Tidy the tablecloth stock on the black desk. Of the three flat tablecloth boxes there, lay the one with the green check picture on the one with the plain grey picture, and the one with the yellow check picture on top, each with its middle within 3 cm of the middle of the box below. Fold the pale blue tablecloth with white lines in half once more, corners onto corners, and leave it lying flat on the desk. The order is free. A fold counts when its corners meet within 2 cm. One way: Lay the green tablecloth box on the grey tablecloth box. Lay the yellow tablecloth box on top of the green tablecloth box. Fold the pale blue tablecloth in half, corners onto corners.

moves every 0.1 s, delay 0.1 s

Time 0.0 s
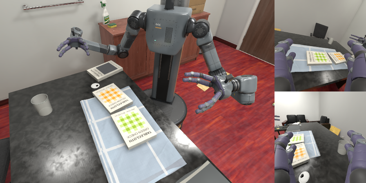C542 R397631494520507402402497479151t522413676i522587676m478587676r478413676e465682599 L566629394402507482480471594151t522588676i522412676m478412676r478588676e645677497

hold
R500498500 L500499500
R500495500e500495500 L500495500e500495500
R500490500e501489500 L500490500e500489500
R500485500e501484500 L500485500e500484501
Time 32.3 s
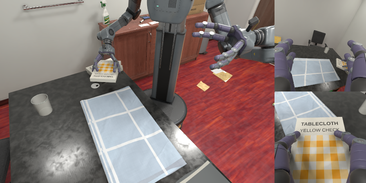C542 R443664496489569428401500516097t522433680i522549678m478591673r478406671e497605638 L566571394402507482480471594151t522588676i522412676m478412676r478588676e645620497

R483503550500528500500e573480505
R483503549501527500500e572483495
R485504547501527500500
R486505543500526500500
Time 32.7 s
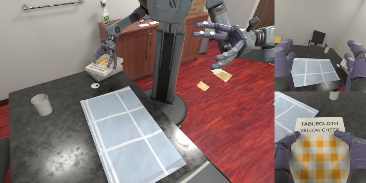C542 R435664518461569439416501554097t522433680i522549678m478591673r478406671e527597638 L566572394402507482480471594151t522588676i522412676m478412676r478588676e645620497

R489507534500522500500e544491481
R491511527501517500500e523494490
R492516522501510500500e505495500
R493520519e494496507
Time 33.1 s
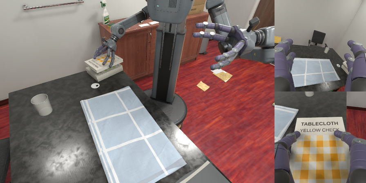C542 R430669531447569450432500573097t522433680i522549678m478591673r478406671e538593635 L566572394402507482480471594151t522588676i522412676m478412676r478588676e645620497

R496519514e491497508
R498514508e494500504
R500507502
hold
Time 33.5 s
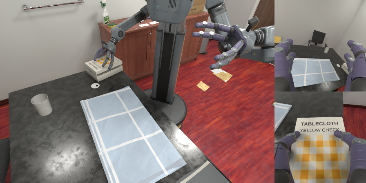C542 R428675535447569451432500573097t522433680i522549678m478591673r478406671e535593637 L566571394402507482480471594151t522588676i522412676m478412676r478588676e645620497

hold
hold
R499499501
hold
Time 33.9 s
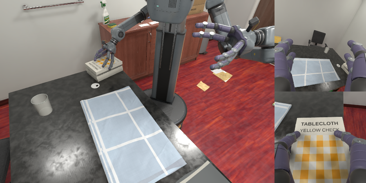C542 R428675535447569451432500573097t522433680i522549678m478591673r478406671e535593637 L566572394402507482480471594151t522588676i522412676m478412676r478588676e645620497

hold
hold
R501500500
R500501500
R500503500
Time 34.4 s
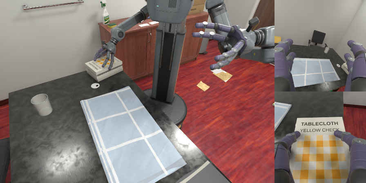C542 R428675535447569451432500573097t522433680i522549678m478591673r478406671e535593637 L566572394402507482480471594151t522588676i522412676m478412676r478588676e645620497

R500504500
R500505501
R500505501
R500504500500499500500
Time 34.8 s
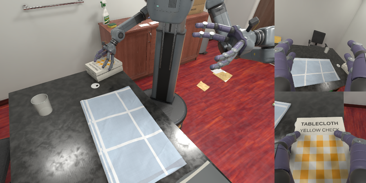C542 R428678535447569451432500573097t522433680i522549678m478591673r478406671e534594637 L566572394402507482480471594151t522588676i522412676m478412676r478588676e645620497

R500504500
R500504501
R501505501
R501507501
